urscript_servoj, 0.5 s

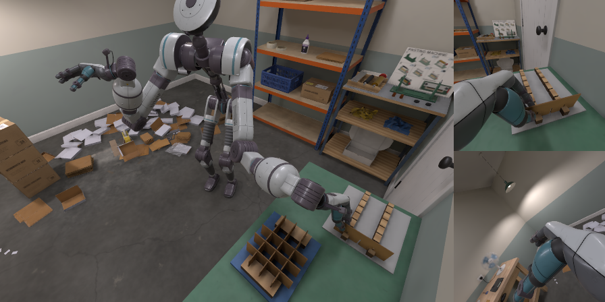R joints 62 27 -11 142 137 115 -77, 610 -407 443, 92 -33 -22, -33 -94 7, 119, tips 21 -14 152, 30 130 154, 6 130 155. L joints 70 13 42 76 -66 -97 106, 630 809 68, 19 47 -86, 93 -38 0, 7, tips 21 -43 154, 30 -70 155, 6 -71 155. Torso joints 435. Base. Camera 1141 563 793, -68 -29 -67, -37 93 -3
servoj([1.0738, 0.4642, -0.1899, 2.4746, 2.3877, 2.0095, -1.3491]) # right
rq_move(0) # right
set_thumb([0.021, -0.014, 0.152]) # right
set_index([0.030, 0.130, 0.154]) # right
set_middle([0.006, 0.130, 0.155]) # right
servoj([1.2255, 0.2246, 0.7274, 1.3190, -1.1550, -1.6925, 1.8538]) # left
rq_move(241) # left
set_thumb([0.021, -0.043, 0.154]) # left
set_index([0.030, -0.070, 0.155]) # left
set_middle([0.006, -0.071, 0.155]) # left
set_torso([0.435])
set_base([0.000, 0.000, 0.0000])

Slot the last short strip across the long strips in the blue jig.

servoj([1.0733, 0.4645, -0.1891, 2.4748, 2.3884, 2.0093, -1.3490]) # right
servoj([1.2368, 0.2279, 0.7211, 1.3325, -1.1613, -1.7064, 1.8339]) # left
rq_move(255) # left
set_thumb([0.022, -0.056, 0.150]) # left
set_index([0.030, -0.058, 0.153]) # left
set_middle([0.006, -0.064, 0.153]) # left
set_base([0.000, 0.000, -0.0001])
